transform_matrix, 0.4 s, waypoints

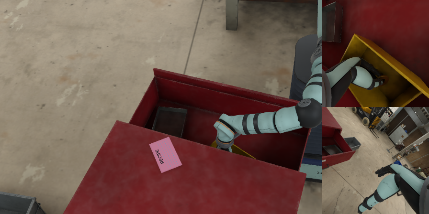R 405 20 486, 0 0 -100, 100 0 0, 81, tips 13 -10 103, 18 89 104, 3 90 105. L 429 564 33, -44 48 -76, -71 34 62, 4, tips 13 -30 105, 19 -46 106, 3 -47 105. Camera 329 1384 1471, 23 -58 -78, -97 -22 -12
right matrix: 0.000 1.000 -0.002 0.405 1.000 0.000 0.000 0.020 0.000 -0.002 -1.000 0.486; gripper: 0.081; thumb: 0.013 -0.010 0.103; index: 0.018 0.089 0.104; middle: 0.003 0.090 0.105
left matrix: -0.551 -0.710 -0.439 0.429 -0.812 0.336 0.477 0.564 -0.191 0.619 -0.762 0.033; gripper: 0.004; thumb: 0.013 -0.030 0.105; index: 0.019 -0.046 0.106; middle: 0.003 -0.047 0.105

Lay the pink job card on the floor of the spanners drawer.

left matrix: -0.551 -0.710 -0.438 0.432 -0.812 0.336 0.476 0.563 -0.191 0.619 -0.762 0.064; gripper: 0.037; thumb: 0.013 -0.011 0.105; index: 0.017 -0.067 0.106; middle: 0.003 -0.064 0.105
